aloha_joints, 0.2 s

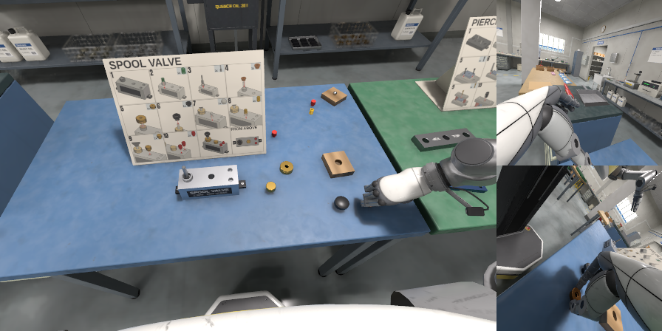R joints 48 102 -84 133 127 -24 -98, 375 -369 18, 28 7 -96, -11 99 4, 11, tips 15 30 134, 17 68 136, 7 48 70, -11 46 62. L joints -30 81 58 144 -135 98 -57, 412 513 331, 75 6 -66, -7 -98 -18, 104, tips 9 10 133, 25 -112 135, 6 -113 135, -11 -113 131. Torso joints 740. Base. Head -6 54. Camera 125 -7 579, 58 -6 -81, -10 -100 0
[-0.515, 1.408, 1.008, 2.509, -2.364, 1.707, -0.993, 1.00, 0.009, 0.010, 0.133, 0.025, -0.112, 0.135, 0.006, -0.113, 0.135, -0.011, -0.113, 0.131, 0.841, 1.787, -1.473, 2.319, 2.222, -0.418, -1.718, 0.11, 0.015, 0.030, 0.134, 0.017, 0.068, 0.136, 0.007, 0.048, 0.070, -0.011, 0.046, 0.062, 0.740, 0.000, 0.000, 0.000, -0.100, 0.942]

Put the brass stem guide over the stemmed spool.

[-0.516, 1.405, 1.010, 2.510, -2.364, 1.706, -0.995, 1.00, 0.009, 0.010, 0.133, 0.025, -0.112, 0.135, 0.006, -0.113, 0.135, -0.011, -0.113, 0.131, 0.873, 1.828, -1.442, 2.370, 2.202, -0.445, -1.641, 0.00, 0.015, 0.036, 0.133, 0.017, 0.062, 0.134, 0.007, 0.047, 0.071, -0.011, 0.045, 0.063, 0.740, 0.000, 0.000, 0.000, -0.097, 0.941]
